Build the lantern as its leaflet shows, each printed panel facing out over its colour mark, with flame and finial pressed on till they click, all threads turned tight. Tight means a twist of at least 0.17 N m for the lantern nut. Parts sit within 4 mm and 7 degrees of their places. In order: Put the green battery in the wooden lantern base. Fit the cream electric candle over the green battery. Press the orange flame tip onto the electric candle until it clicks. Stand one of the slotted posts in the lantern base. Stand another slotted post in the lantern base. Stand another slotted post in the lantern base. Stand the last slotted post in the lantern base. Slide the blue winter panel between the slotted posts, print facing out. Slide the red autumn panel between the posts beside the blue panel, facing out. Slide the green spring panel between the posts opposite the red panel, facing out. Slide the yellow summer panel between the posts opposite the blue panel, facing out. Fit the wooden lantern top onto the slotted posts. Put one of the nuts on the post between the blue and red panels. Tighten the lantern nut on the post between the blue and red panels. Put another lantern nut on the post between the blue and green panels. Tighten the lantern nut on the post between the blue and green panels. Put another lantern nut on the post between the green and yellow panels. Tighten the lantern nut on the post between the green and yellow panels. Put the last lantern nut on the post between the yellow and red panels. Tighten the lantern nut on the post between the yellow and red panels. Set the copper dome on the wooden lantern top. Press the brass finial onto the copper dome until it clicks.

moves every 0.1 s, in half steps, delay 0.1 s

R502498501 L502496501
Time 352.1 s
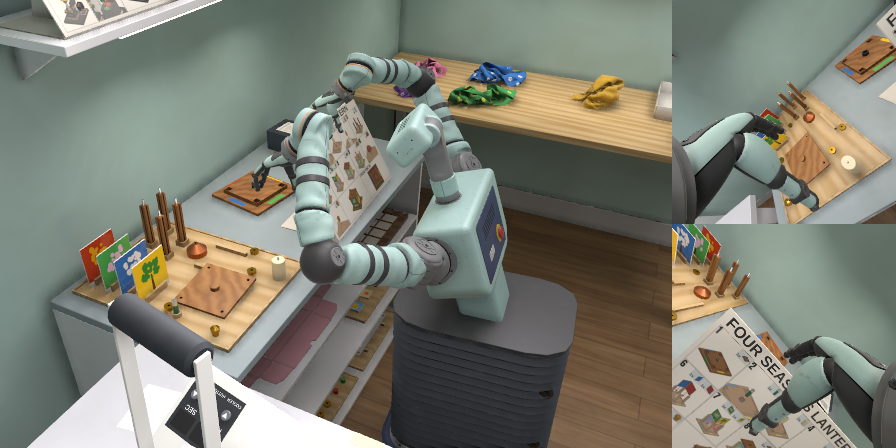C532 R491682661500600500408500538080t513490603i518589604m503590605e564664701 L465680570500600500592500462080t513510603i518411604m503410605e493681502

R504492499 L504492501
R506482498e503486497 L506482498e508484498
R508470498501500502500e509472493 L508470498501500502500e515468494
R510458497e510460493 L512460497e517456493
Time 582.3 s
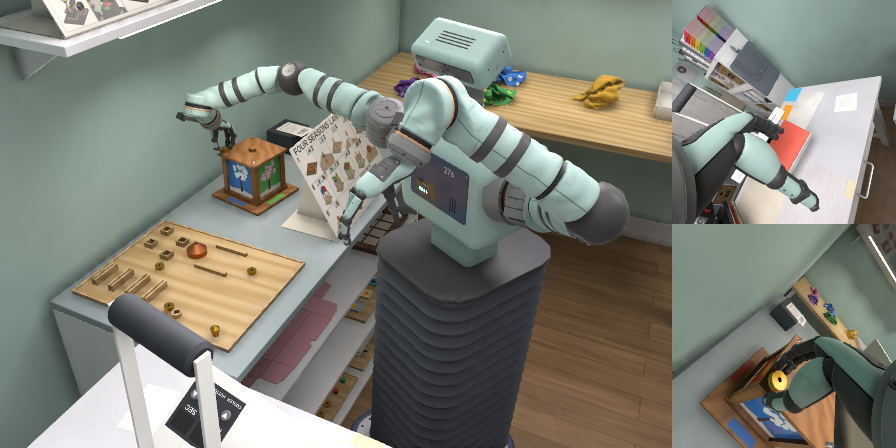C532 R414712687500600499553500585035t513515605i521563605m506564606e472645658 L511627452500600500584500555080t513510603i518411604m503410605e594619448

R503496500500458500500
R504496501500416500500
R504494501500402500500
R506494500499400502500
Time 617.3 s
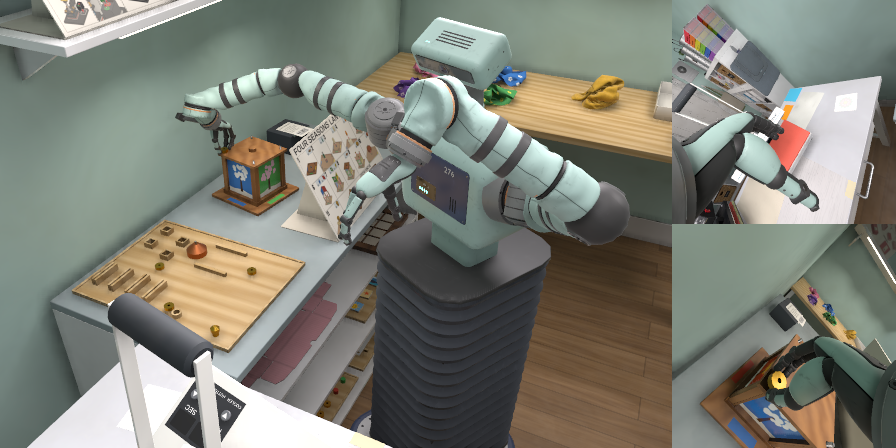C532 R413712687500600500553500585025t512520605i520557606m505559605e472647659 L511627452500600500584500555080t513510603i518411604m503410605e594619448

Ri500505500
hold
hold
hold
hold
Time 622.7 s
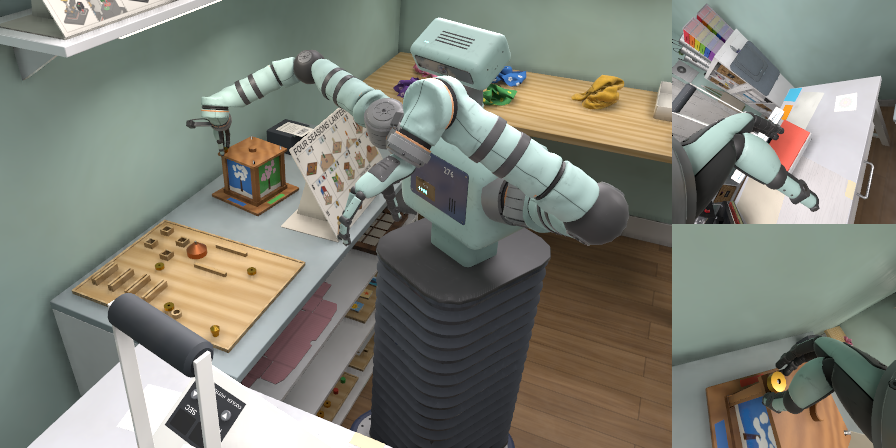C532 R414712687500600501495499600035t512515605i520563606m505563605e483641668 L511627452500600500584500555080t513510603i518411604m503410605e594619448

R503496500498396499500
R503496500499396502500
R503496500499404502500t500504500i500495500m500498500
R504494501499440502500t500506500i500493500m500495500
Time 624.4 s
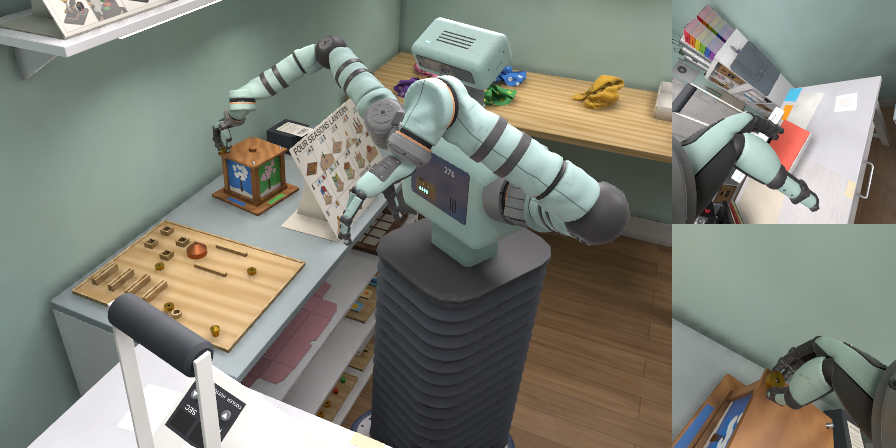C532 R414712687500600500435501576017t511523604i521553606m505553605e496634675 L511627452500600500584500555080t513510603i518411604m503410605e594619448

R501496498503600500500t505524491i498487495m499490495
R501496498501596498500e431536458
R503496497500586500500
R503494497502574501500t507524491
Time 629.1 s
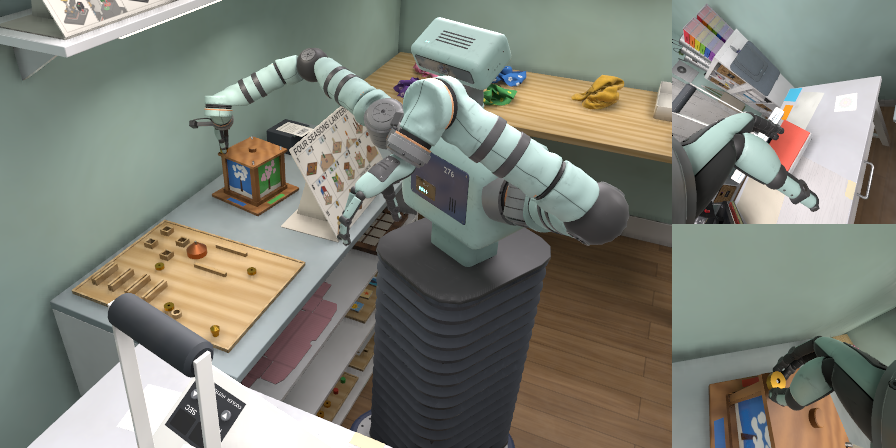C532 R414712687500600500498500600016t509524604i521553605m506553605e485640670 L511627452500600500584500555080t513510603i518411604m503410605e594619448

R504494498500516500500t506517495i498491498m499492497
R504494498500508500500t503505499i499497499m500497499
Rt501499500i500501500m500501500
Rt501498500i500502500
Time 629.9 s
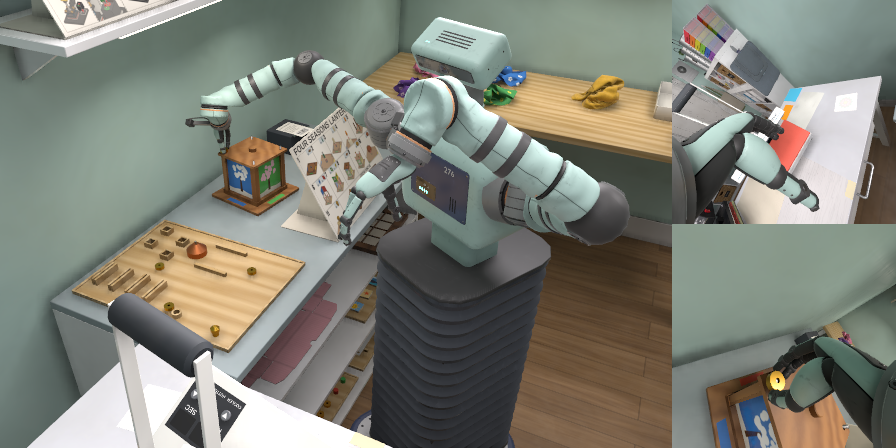C532 R414711687500600500508500600022t509521604i521556605m505556605e482641668 L511627452500600500584500555080t513510603i518411604m503410605e594619448

Rt503495501
hold
Rt502499500
R503496500
Rt501500500
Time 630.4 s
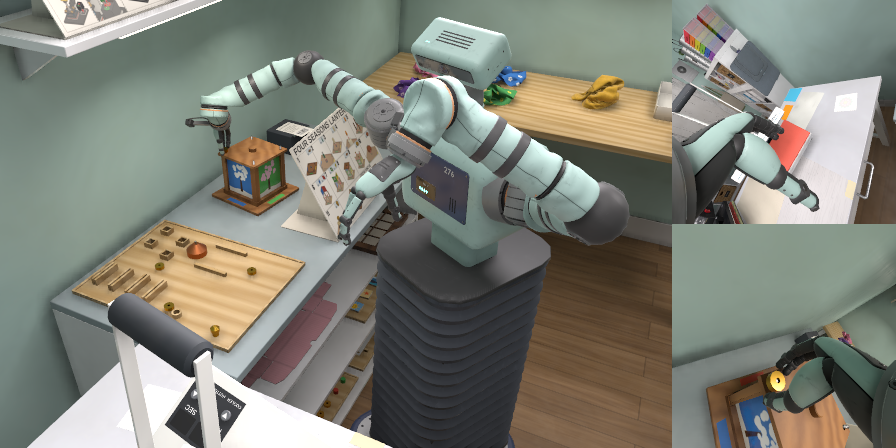C532 R414711687500600500509500600035t512516605i520563605m505563605e482641668 L511627452500600500584500555080t513510603i518411604m503410605e594619448

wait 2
R505474488
R509454471500496500500
R517464436500488500500
R526486407500484500500
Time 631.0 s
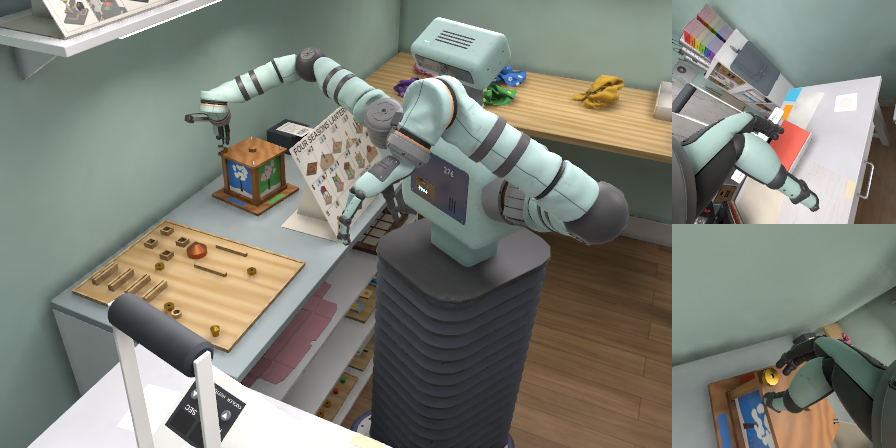C532 R415706682500600500506500600035t512516605i520563605m505563605e484639669 L511627452500600500584500555080t513510603i518411604m503410605e594619448

R529504394500480500500
R529516391498480499500
R529524391498480499500
R529532394498482499500
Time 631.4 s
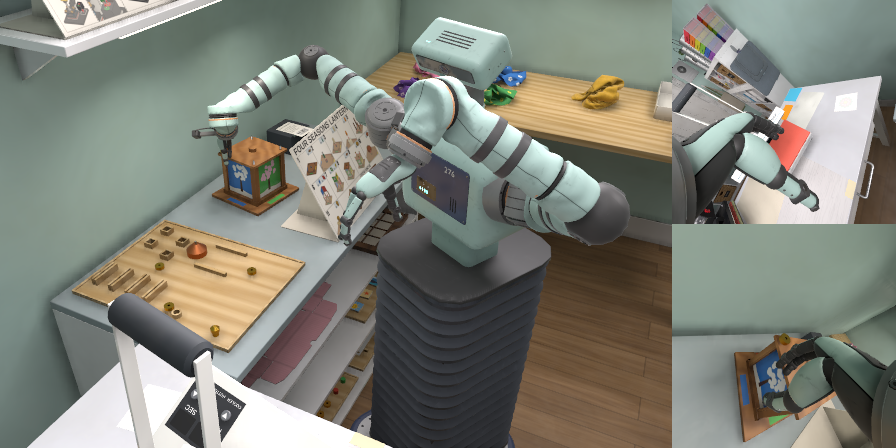C532 R420707662499600500493500600035t512516605i520563605m505563605e485638669 L511627452500600500584500555080t513510603i518411604m503410605e594619448

R531536398498484499500e468514476
R531538398498484499500e462516468
R531540398498486499500e457520461
R533540399500488500500
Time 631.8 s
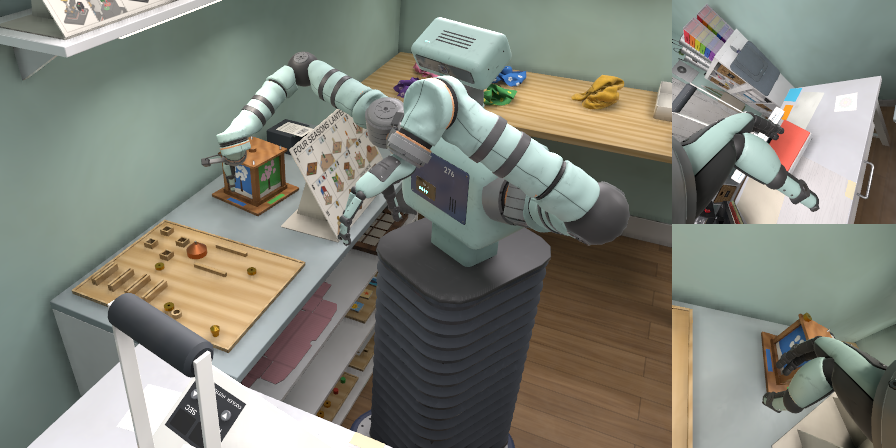C532 R427717637500600500478500598035t512516605i520563605m505563605e478641664 L511627452500600500584500555080t513510603i518411604m503410605e594619448

R533540399500488500500
R533542402498488499500
R533542402498490499500
R533540402498490499500
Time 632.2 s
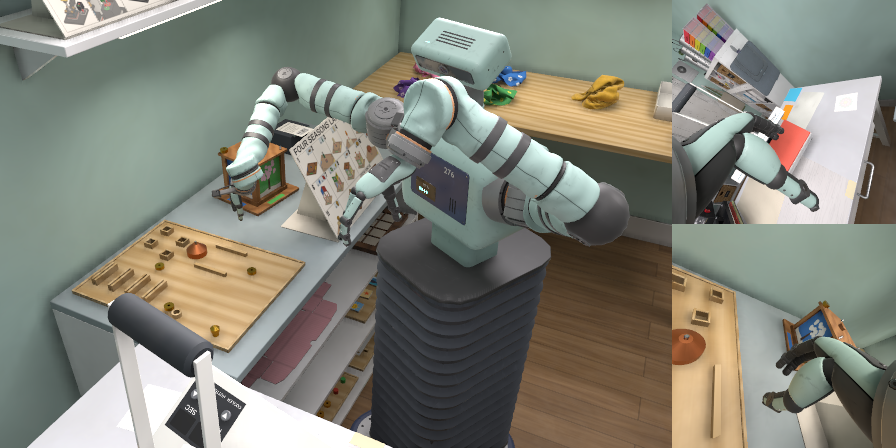C532 R433726615500600501470499595035t512516605i520563605m505563605e468647653 L511627451500600500584500555080t513510603i518411604m503410605e594619448

R533538402498492499500
R532538404500492500500
R530534412499492502500e473528417
R525528427497494500500e481518426
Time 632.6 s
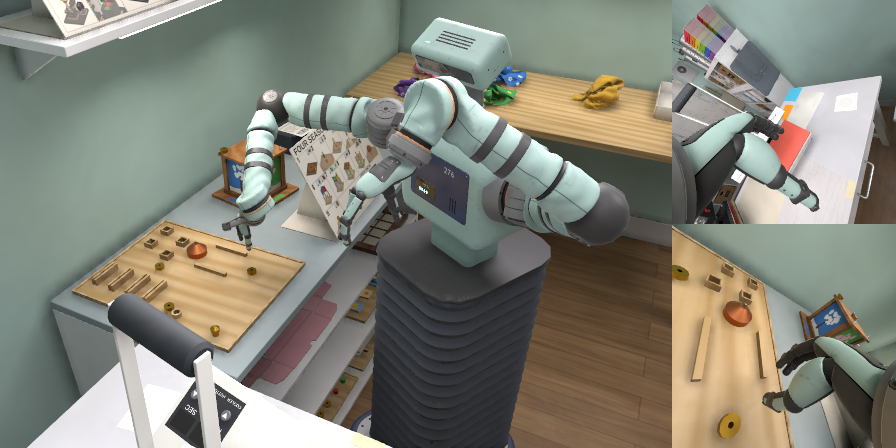C532 R440736593500600501464499593035t512516605i520563605m505563605e459656636 L511627451500600500584500555080t513510603i518411604m503410605e594619448

R517526452e488514446
R510526472e494514461
R505514488e497506479
R503502500500498500500e500502494
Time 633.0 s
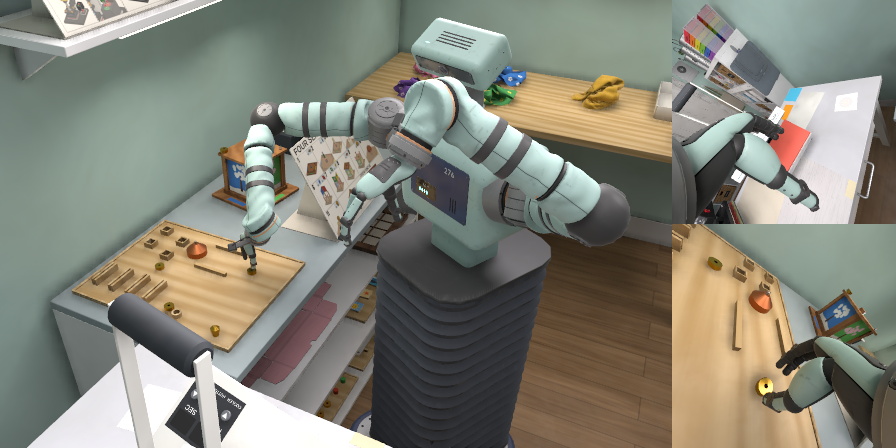C532 R443742583500600500462500593035t512516605i520563605m505563605e457660624 L511627451500600500584500555080t513510603i518411604m503410605e594619448

hold
hold
hold
R502498501
R500500503
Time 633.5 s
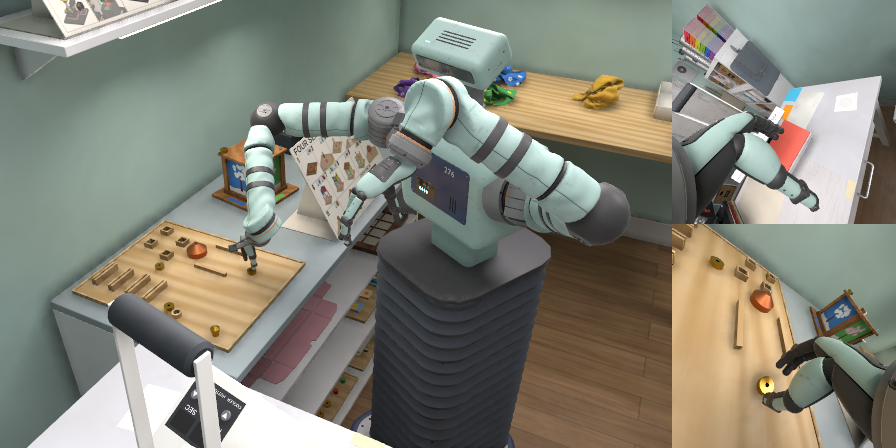C532 R443742583500600500461500592035t512516605i520563605m505563605e457660623 L511627451500600500584500555080t513510603i518411604m503410605e594619448

hold
R500498503
hold
hold
R503510500
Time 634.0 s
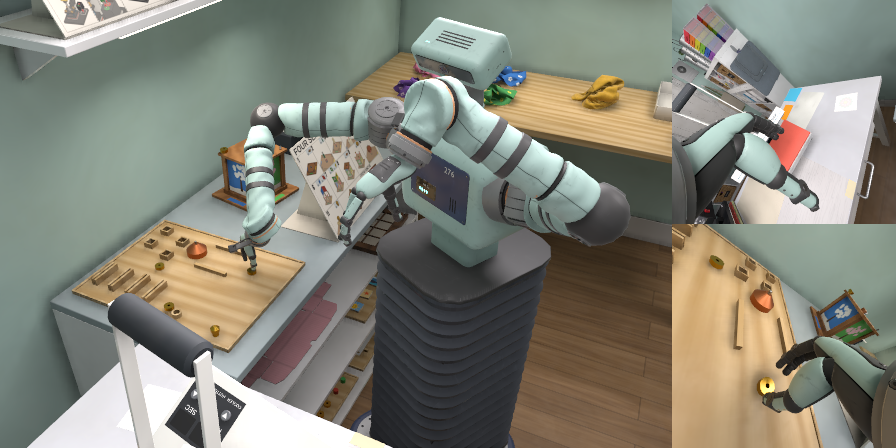C532 R443743583500600500461500592035t512516605i520563605m505563605e457660623 L511627451500600500584500555080t513510603i518411604m503410605e594619448

R503520500499502502500
R503522500
R502518501
R502512501
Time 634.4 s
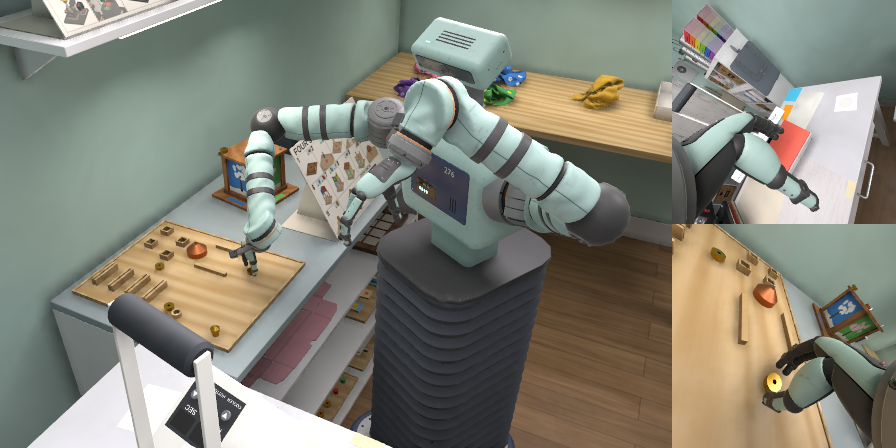C532 R443747583500600500462500593035t512516605i520563605m505563605e457663622 L511627451500600500584500555080t513510603i518411604m503410605e594619448

R502508501t500503500i500497500m500497500
R502504501t500509500i500491500m500491500
Rt500513500i500488500m500488500
Rt500510500
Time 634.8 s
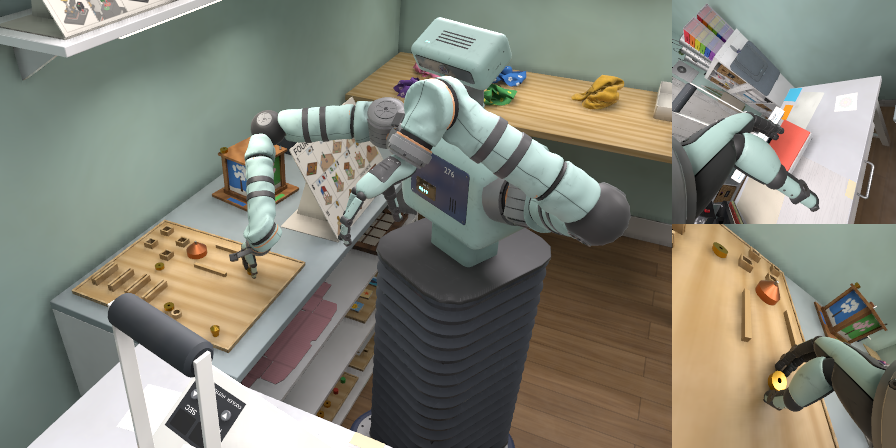C532 R443749583500600500462500593025t512520605i520558605m505558606e457664622 L511627451500600500584500555080t513510603i518411604m503410605e594619448

Rt501504499i499498499m500498499
Rt501509497i499499499m500497498
Rt501512496i499498498m499496497
Rt501508497i499498499
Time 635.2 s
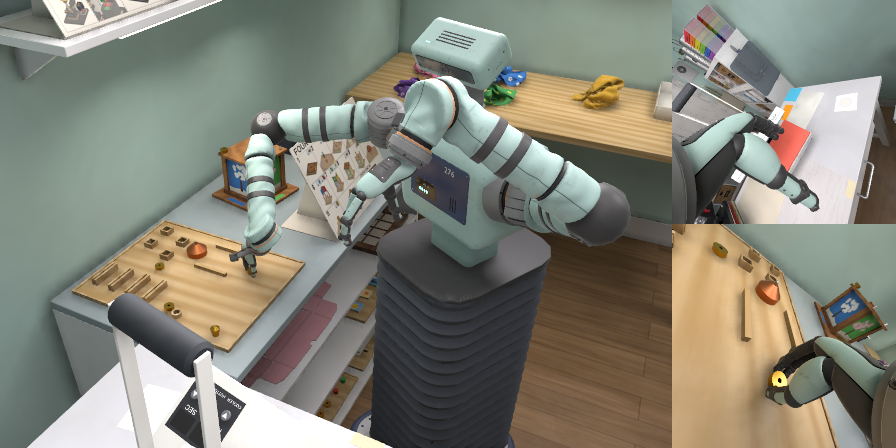C532 R443749583500600500462500593018t513524605i520555605m506556606e457664622 L511627451500600500584500555080t513510603i518411604m503410605e594619448

R502496501t500509498i499495499m500493498
R502492501t500508498m500493498
R502488501
R502482501
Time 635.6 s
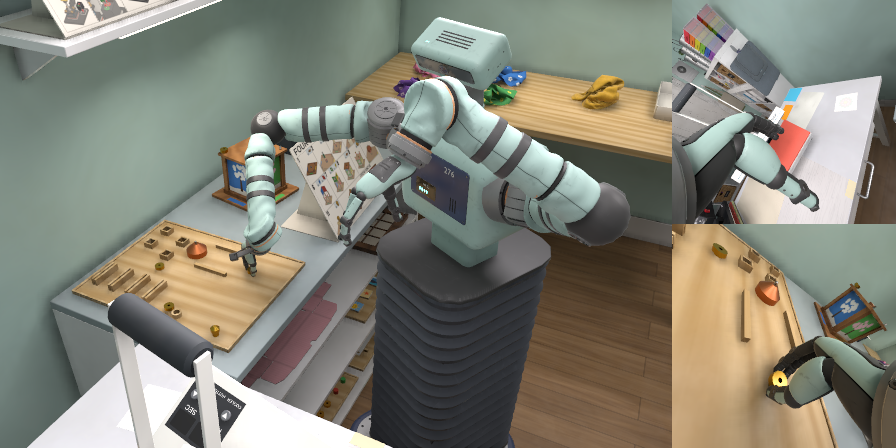C532 R443748583500600500462500593017t513524604i520554605m505555605e457664622 L511627451500600500584500555080t513510603i518411604m503410605e594619448

R502478501
R502484501
hold
hold
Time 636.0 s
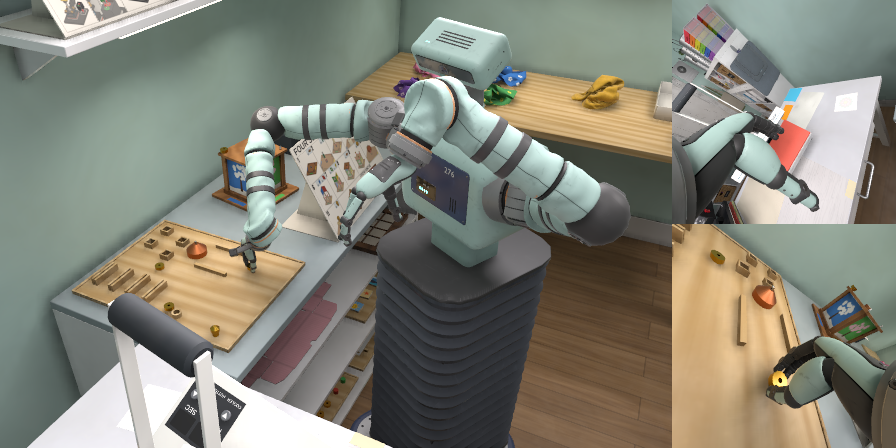C532 R443746583500600500462500593017t513524604i520554605m505555605e457662623 L511627451500600500584500555080t513510603i518411604m503410605e594619448

R498484530500494500500
R494468560500488500500
R491456582500480500500t499510497
R488448595500474500500t499512497i500495499
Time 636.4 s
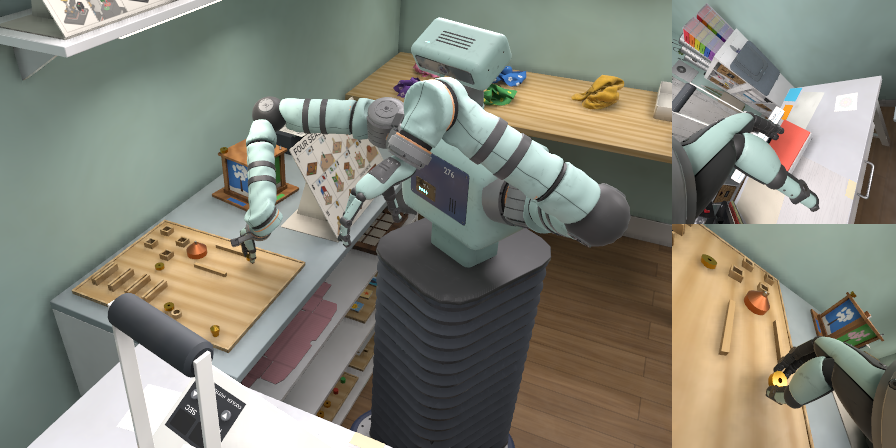C532 R442743589500600500458500591017t513524604i520554605m505555605e458658629 L511627451500600500584500555080t513510603i518411604m503410605e594619448

R486444601501468498500t500513496m500493497
R484442599501462498500t501514496
R485444598500456500500m500492497
R489444600500454500500
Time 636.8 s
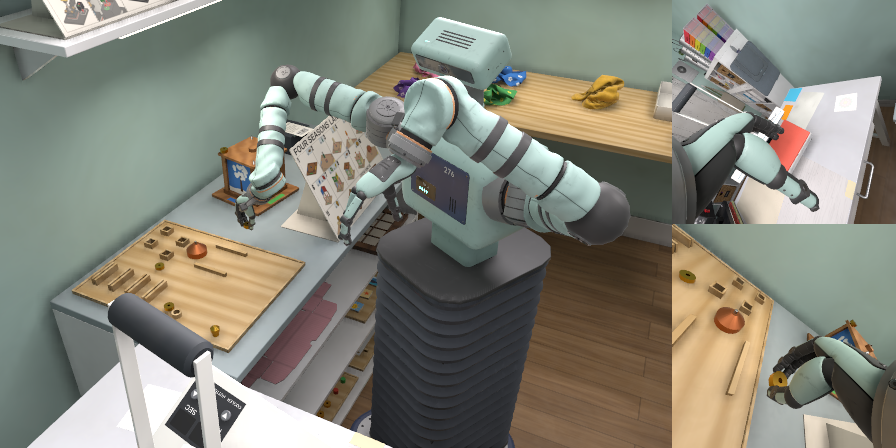C532 R438729613500600499434501575017t512525604i520553605m505555605e468645652 L511627452500600500584500555080t513510603i518411604m503410605e594619448

R493444601502454501500t501513496i499495498
R496446601502454501500
R500448602500454500500
R504450603500454500500
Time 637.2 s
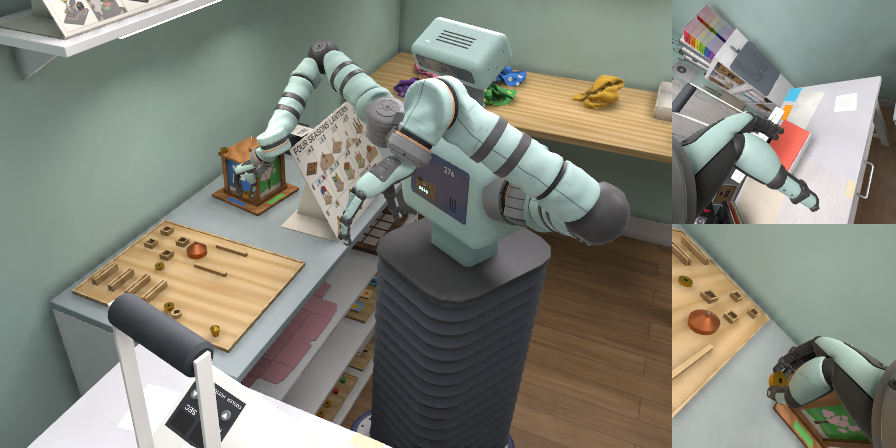C532 R436718636500600500411500547016t512525604i520553605m506555605e492636674 L511627452500600500584500555080t513510603i518411604m503410605e594619448

R507452603500458500500
R507454600500462500500e604482522
R508458590500466500500e578486511
R507466579500472500500e553488503
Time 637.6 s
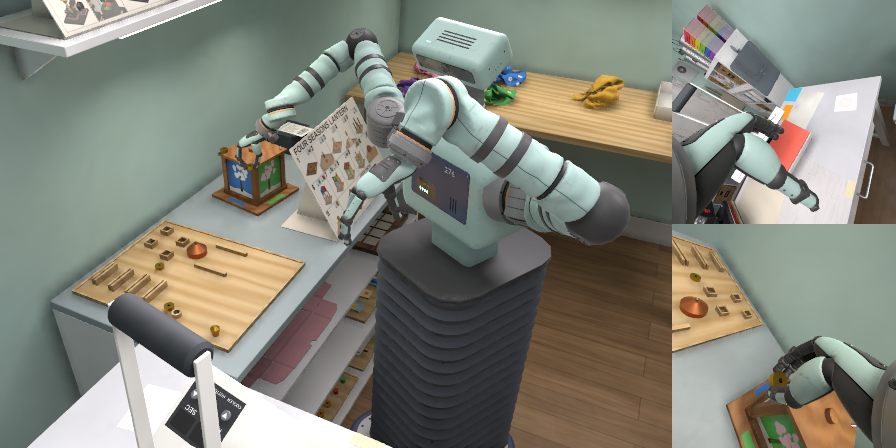C532 R438709658501600500401501517016t512525604i520553605m506555605e518630682 L511627452500600500584500555080t513510603i518411604m503410605e594619448

R506484555499480502500e527490499
R504500532499488502500e508496499
R502502513
R503500503t502511497i499496499m499493497
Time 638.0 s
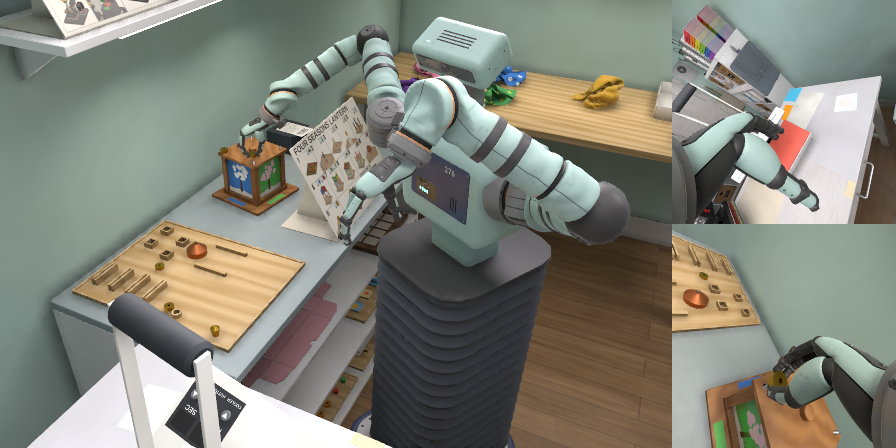C532 R438706668500600500400500504016t512525604i520553605m506555605e525628683 L511627452500600500584500555080t513510603i518411604m503410605e594619448

Rt501509498i499497500m499494498
hold
Rm500494498
hold
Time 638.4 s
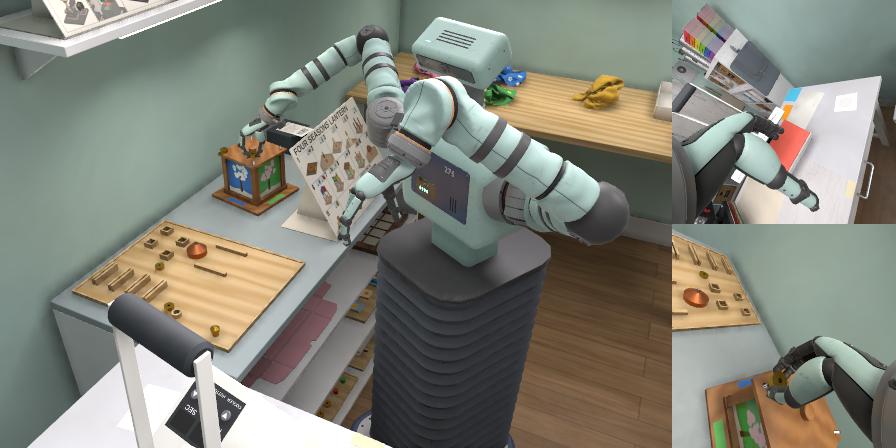C532 R438707669500600500400500504017t512524604i520554606m505555605e525628683 L511627452500600500584500555080t513510603i518411604m503410605e594619448

hold
R504494498
hold
hold
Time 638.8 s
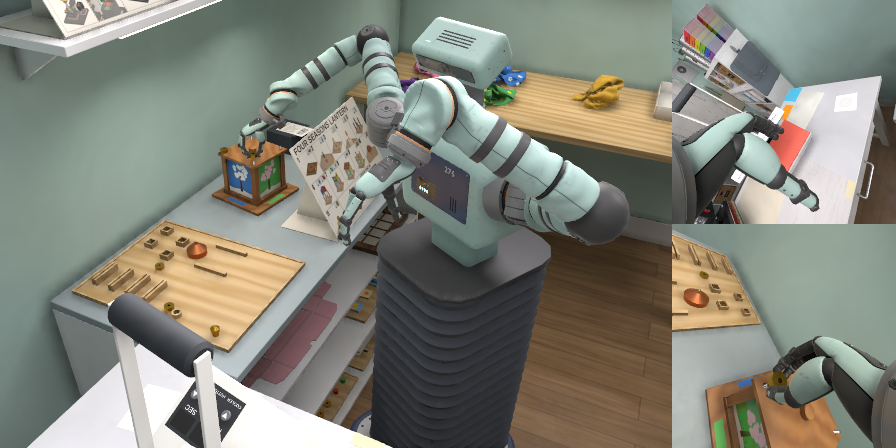C532 R438707668500600500400500504017t512524605i520554606m505555605e525628683 L511627452500600500584500555080t513510603i518411604m503410605e594619448

hold
R501502498
R501506498
R503508500
R502508501
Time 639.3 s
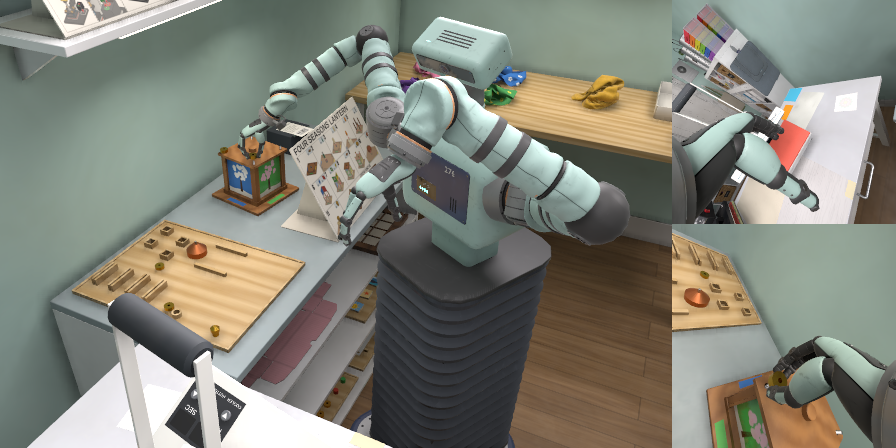C532 R438708668500600500400500504017t512524605i520554606m505555605e525628683 L511627452500600500584500555080t513510603i518411604m503410605e594619448

R503504500
R503502500
R503502500
R503502500
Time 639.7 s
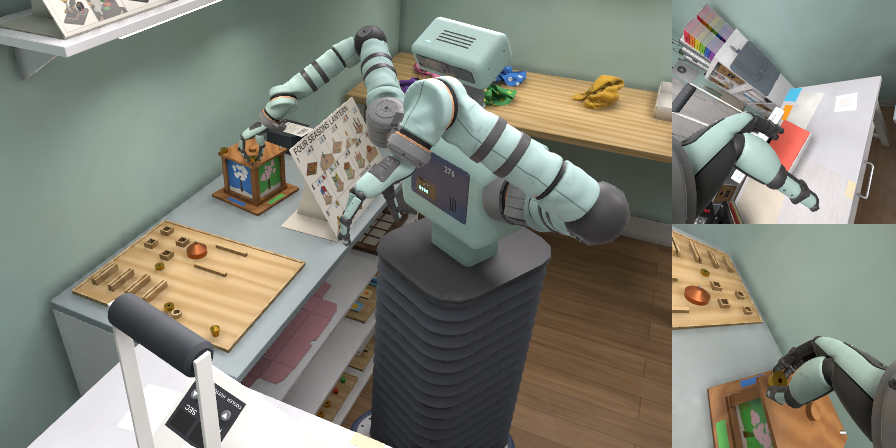C532 R438710668500600500400500504017t512524605i520554606m505555605e524629683 L511627452500600500584500555080t513510603i518411604m503410605e594619448

hold
hold
hold
R503498500
R503502500
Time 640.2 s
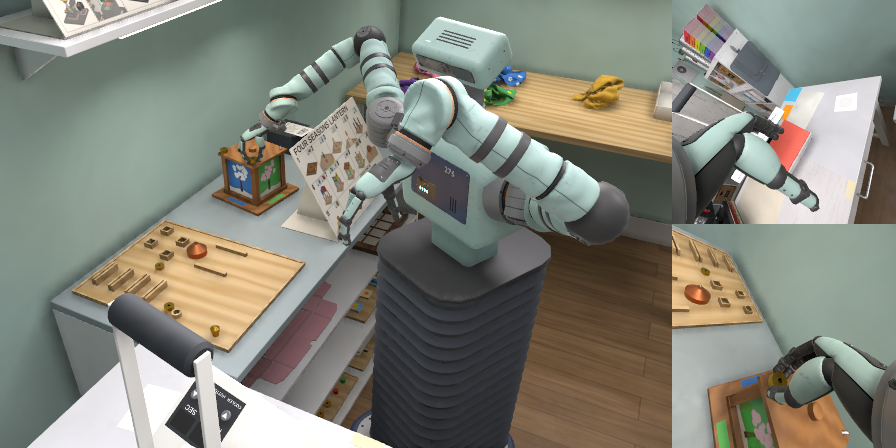C532 R438711668500600500400500504017t512524605i520554606m505555605e523629683 L511627452500600500584500555080t513510603i518411604m503410605e594619448

hold
R503500500500508500500
R504502501501544498500e495514503
R503500500501584498500t501512496i499495498m500493497
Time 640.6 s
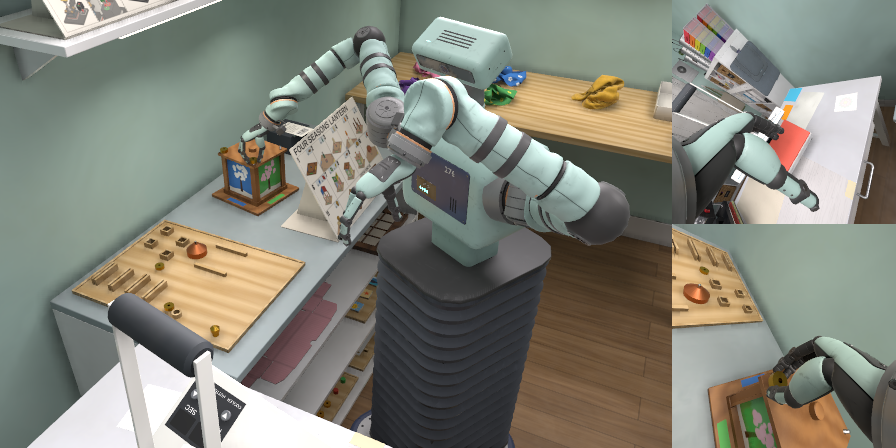C532 R438711668500600500400500507017t512524605i520553606m505555605e523629683 L511627452500600500584500555080t513510603i518411604m503410605e594619448

R500498500502606501500t502513496m500492497
R499498502502614501500t502515496i499494498m500491497e427508488
R500498500502618501500
R503498500503618500500
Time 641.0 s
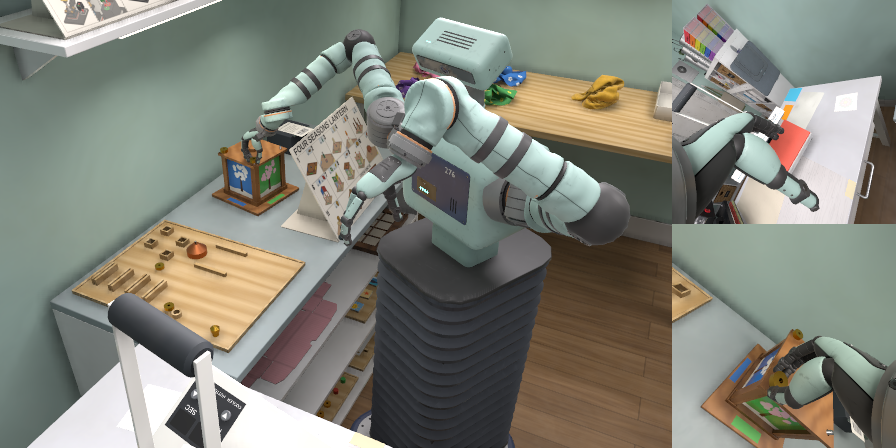C532 R438711668500600499430501571016t511525604i520553605m506555605e514632682 L511627451500600500584500555080t513510603i518411604m503410605e594619448

R503498500501618498500m499491497
R503498500501618498500
R504500498501618498500
R504500498501618498500
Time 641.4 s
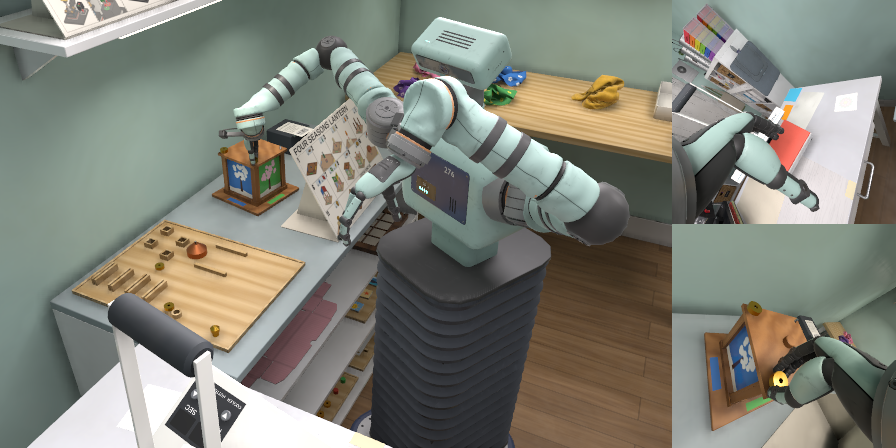C532 R438711669500600499500501600016t511525604i520553605m506555605e495634675 L511627451500600500584500555080t513510603i518411604m503410605e594619448

R504498498501618498500
R504498498501616498500
R504498498500616500500
R503498500500616500500e476514482
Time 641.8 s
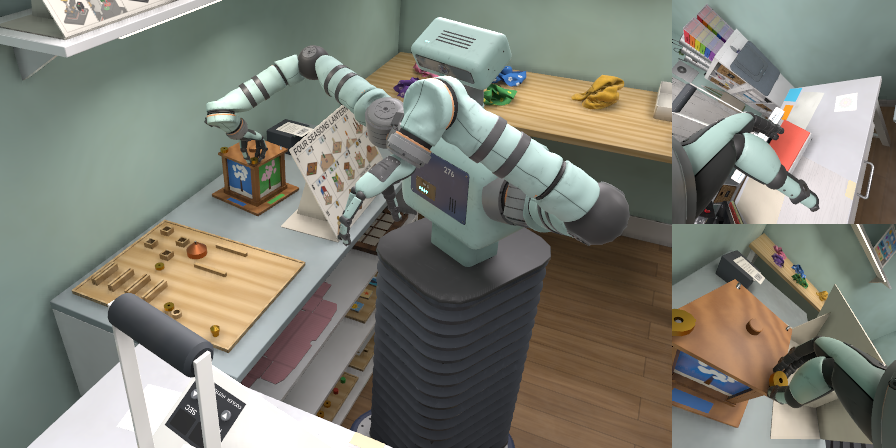C532 R438711668500600500584500554016t511525604i520553605m505555605e484639669 L511627452500600500584500555080t513510603i518411604m503410605e594619448

R503498500500616500500
R503498500500616500500
R503498500500616500500t503514495
R503498500500616500500
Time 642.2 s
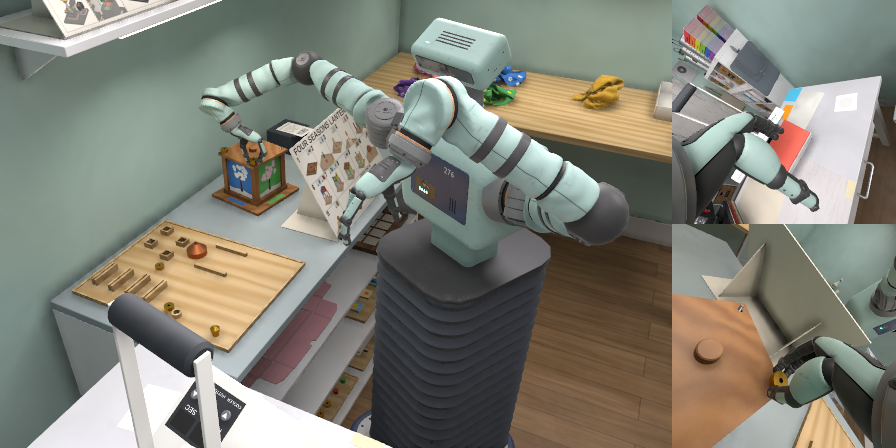C532 R438711668500600500595500469016t511525605i520553605m505555605e482642668 L511627452500600500584500555080t513510603i518411604m503410605e594619448

R504498501500618500500
R504498501499618502500
R503498500500618503500
R503498500500618503500
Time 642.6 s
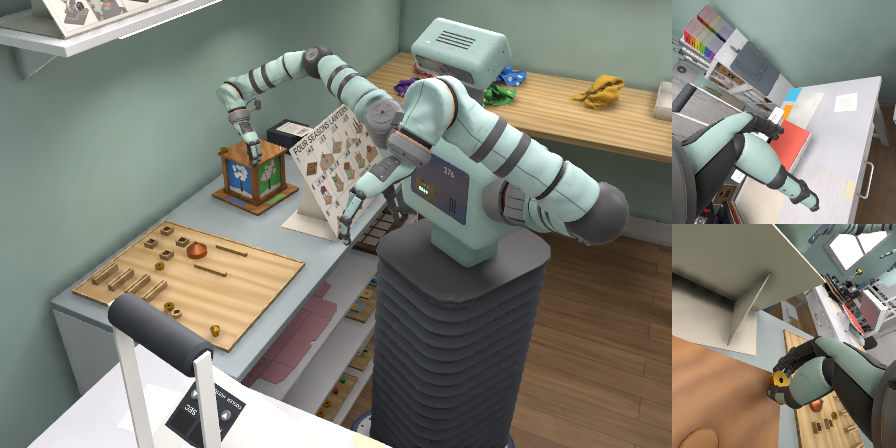C532 R438712668500600500536500407016t512525604i520553605m505555605e490638673 L511627452500600500584500555080t513510603i518411604m503410605e594619448

R502498501499618502500e582462527
R503498503499618502500
R504498501499618502500
R504498501499614502500t501512497i499495499m500493498
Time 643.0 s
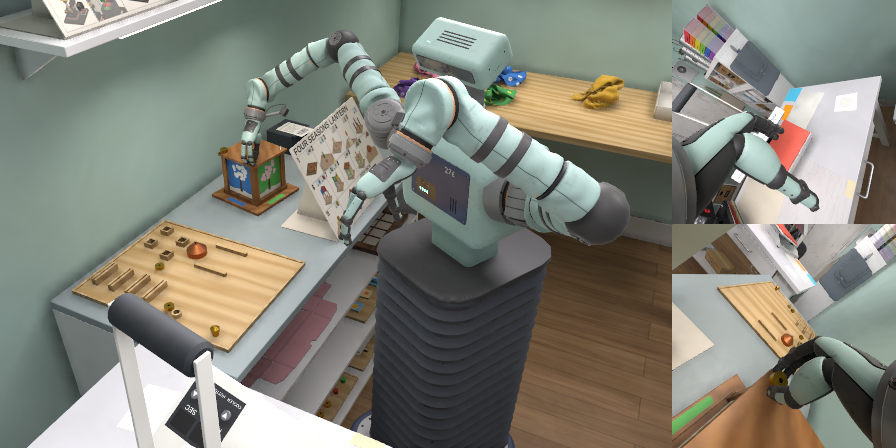C532 R438712668501600501451501413016t512525604i520553605m505555605e507629679 L511627452500600500584500555080t513510603i518411604m503410605e594619448

R503498500499576502500t500505499i500498499m500497499
R501498498500530503500t500499500i500501500m500501500
hold
Rt501499500i500502500m500502500
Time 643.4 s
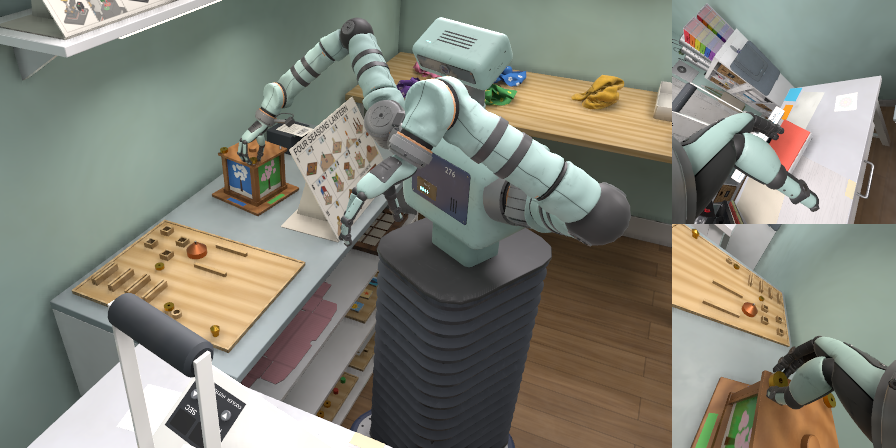C532 R438712668500600500412500453018t512524604i520553605m505555605e514622677 L511627451500600500584500555080t513510603i518411604m503410605e594619448

R503498503500500500500t501498500i500503500m500502500
Rt500496500i500506500m500504500
Rt500492500i500508500m500506500
Rt500494500
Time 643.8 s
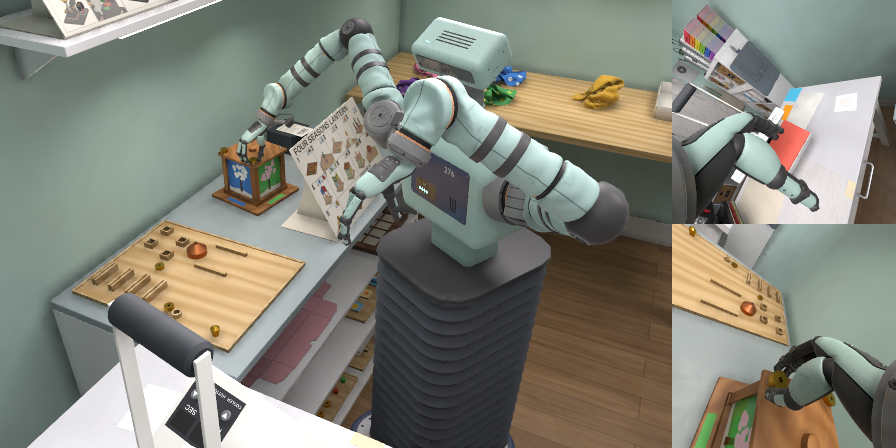C532 R438712669500600500411500454023t513521604i520557605m505558605e514622678 L511627452500600500584500555080t513510603i518411604m503410605e594619448

hold
Rt500499500
hold
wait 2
R503496500500454500500
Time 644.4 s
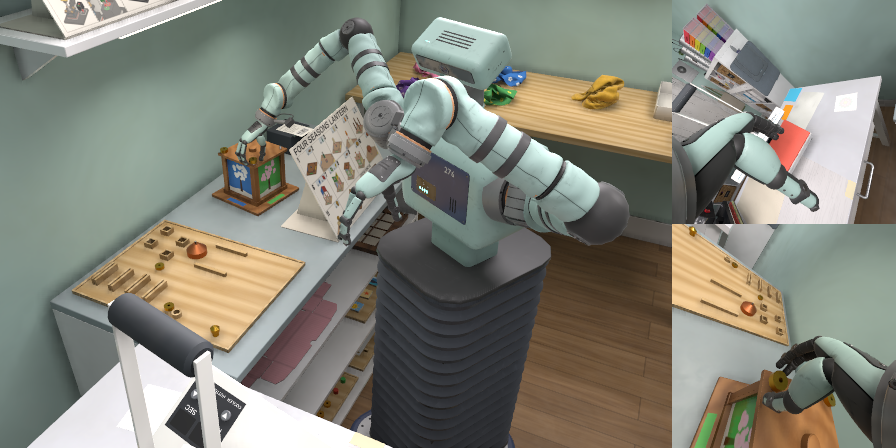C532 R438712669500600500411500454035t512515604i520563605m505563605e514622678 L511627452500600500584500555080t513510603i518411604m503410605e594619448

R503496500500408500500
R502498501500392500500
R502498501500390500500
R501496498498390499500
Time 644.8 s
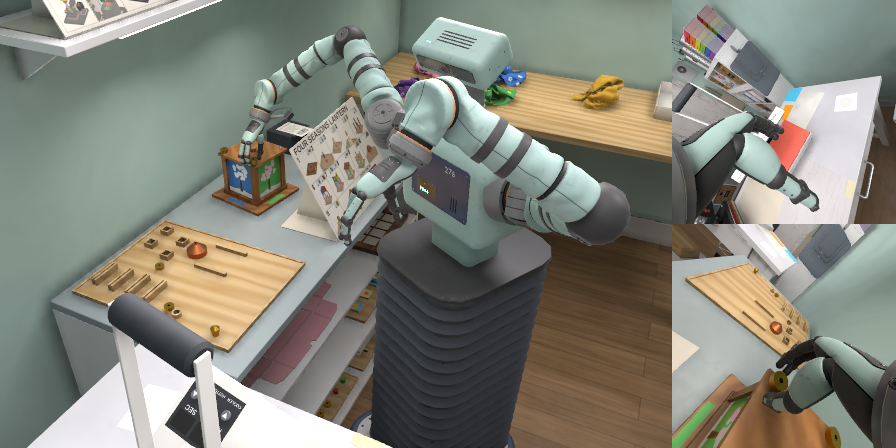C532 R438712669500600501449500414035t512515604i520563605m505563605e508629679 L511627452500600500584500555080t513510603i518411604m503410605e594619448

R501496498498390499500
R501496498500390500500
R504496498501390498500
R504496498501392498500
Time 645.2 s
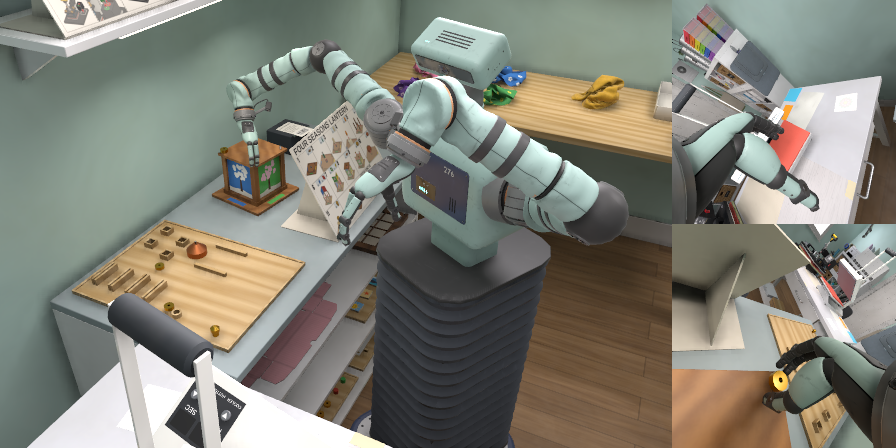C532 R438712669499600500529500404035t512515604i520563605m505563605e492637674 L511627452500600500584500555080t513510603i518411604m503410605e594619448

R501496498501392498500
R501498498501390498500e465510470
R503498497500390500500
R503496497500390500500
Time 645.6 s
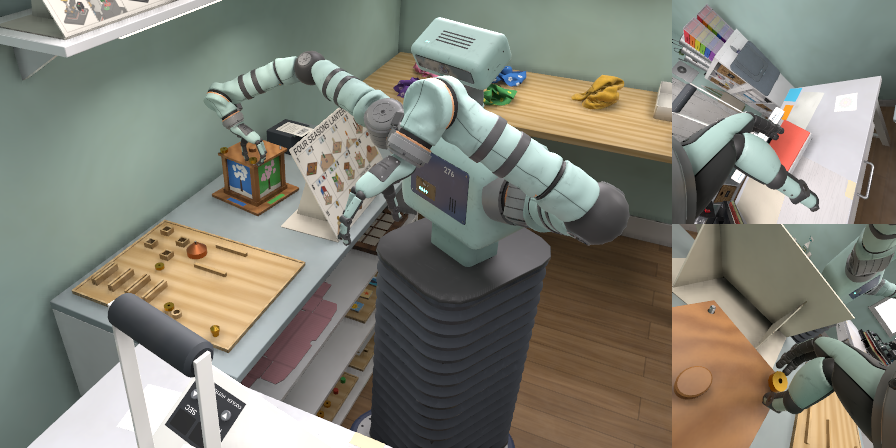C532 R438712669500600499590500456035t512515604i520563605m505563605e482642668 L511627452500600500584500555080t513510603i518411604m503410605e594619448

R503496500503390500500
R503496500503390500500
R503496500502390501500
R503496500500392500500
